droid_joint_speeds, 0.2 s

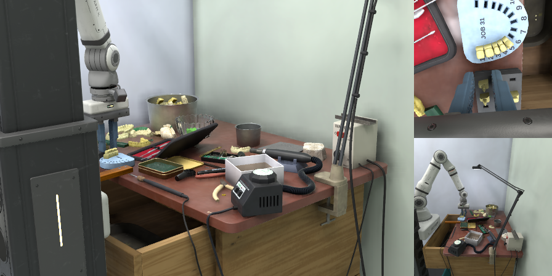R joints 58 25 131 0 24 -62, 267 -326 34, 0 0 -100, -8 100 0, 21. Torso joints 421. Base. Camera -1098 339 469, 78 -56 -27, -58 -81 -2

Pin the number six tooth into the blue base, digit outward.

[0.00, 0.00, 0.00, 0.00, 0.00, 0.00, 1.00, 0.000, 0.000, 0.000, 0.00]
